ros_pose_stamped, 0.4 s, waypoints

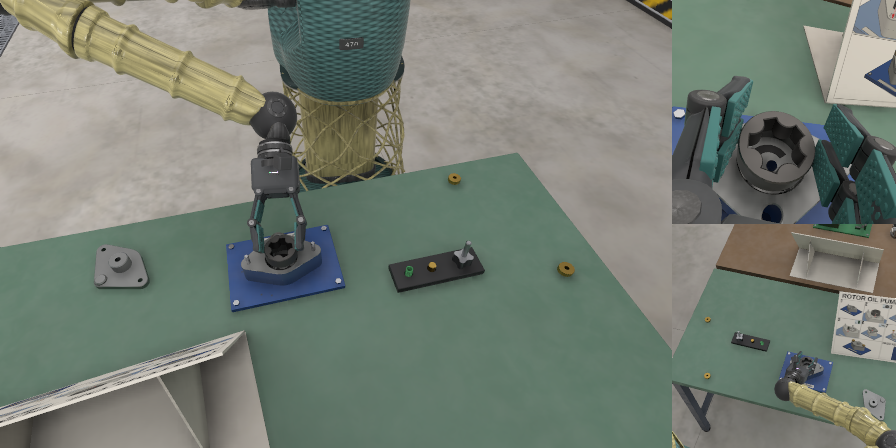R 735 -199 93, 85 -4 -52, -5 -100 0, 57. Camera 1170 -133 664, -63 5 -78, 11 99 -2
pose: {position: {x: 0.7355, y: -0.1992, z: 0.0926}, orientation: {x: 0.871, y: -0.022, z: 0.491, w: 0.011}}
gripper: {position: 0.0574}

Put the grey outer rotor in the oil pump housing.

pose: {position: {x: 0.7356, y: -0.2010, z: 0.0892}, orientation: {x: 0.871, y: -0.020, z: 0.491, w: 0.010}}
gripper: {position: 0.0483}
